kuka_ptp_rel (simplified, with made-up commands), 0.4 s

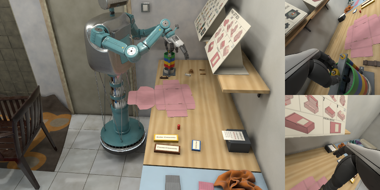R joints 74 14 -46 85 20 -108 85, 612 -133 406, 22 21 -95, 72 -70 2, 96, tips 15 -17 120, 21 110 123, 4 111 122. L joints -11 46 21 124 60 -74 -12, 375 375 221, 5 1 -100, -91 41 -4, 19, tips 16 -29 124, 25 -62 125, 7 -64 125. Torso joints 419. Base. Camera 935 -1541 988, -35 78 -53, 92 38 -5

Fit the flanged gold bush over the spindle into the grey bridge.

L: PTP_REL {A1 -0.55, A2 -0.54, A3 -0.17, A4 -0.24, A5 -0.64, A6 0.95, A7 -0.73}
L: GRIP(4.0)
